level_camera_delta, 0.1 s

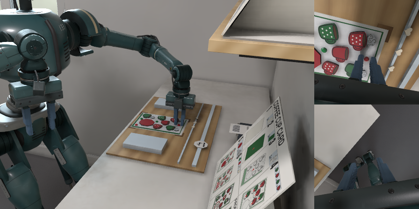R -281 368 695, -1 100 0, -78 -1 -63, 45. L 107 561 1134, 0 100 0, 96 0 -29, 16. Base. Camera 588, 1 39 92, 100 -3 0

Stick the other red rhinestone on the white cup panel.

R500500500 L500497500500500500500
